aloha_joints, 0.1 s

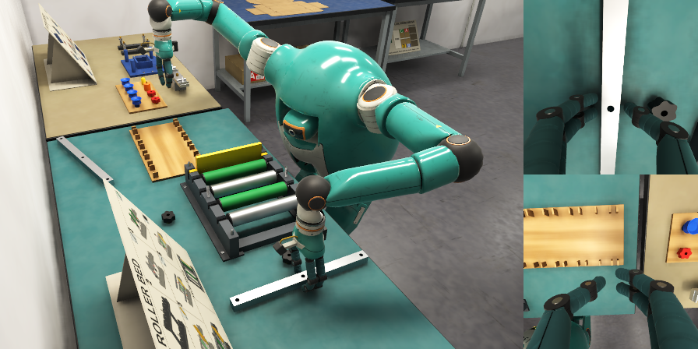R joints 125 123 -82 120 -69 100 -49, 340 -443 185, 0 0 -100, -25 -97 0, 13, tips 0 -16 145, 12 15 147, -12 15 147. L joints 91 92 -70 106 -85 78 -69, 485 374 17, 1 0 -100, -26 -97 0, 36, tips 0 27 145, 12 -26 147, -12 -26 147. Torso joints 389. Base. Camera 1018 825 765, -55 -62 -56, -76 65 2
[1.585, 1.601, -1.229, 1.846, -1.479, 1.365, -1.203, 0.28, 0.000, 0.027, 0.145, 0.012, -0.026, 0.147, -0.012, -0.026, 0.147, 2.175, 2.147, -1.426, 2.102, -1.199, 1.747, -0.860, 0.11, 0.000, -0.016, 0.145, 0.012, 0.015, 0.147, -0.012, 0.015, 0.147, 0.389, 0.000, 0.000, 0.000]

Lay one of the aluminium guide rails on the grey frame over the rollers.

[1.585, 1.602, -1.229, 1.846, -1.479, 1.364, -1.203, 0.28, 0.000, 0.025, 0.145, 0.012, -0.023, 0.147, -0.012, -0.023, 0.147, 2.175, 2.147, -1.426, 2.102, -1.199, 1.747, -0.860, 0.11, 0.000, -0.016, 0.145, 0.012, 0.014, 0.146, -0.012, 0.015, 0.147, 0.389, 0.000, 0.000, 0.000]
